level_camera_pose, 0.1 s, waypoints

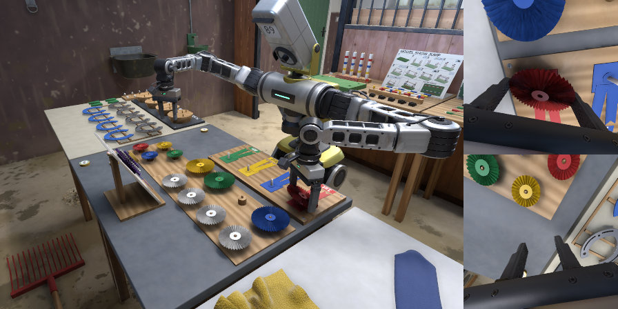R -271 417 1177, 0 100 -1, -97 0 23, 48. L 207 495 699, -1 100 0, -28 0 96, 104. Base. Camera 537, 0 45 89, 100 0 0
R432604544500600499403500523048 L552624425499600500472500596104 B500500500

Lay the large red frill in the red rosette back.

R432604544500600499402500522048 L552627424500600500472500596110
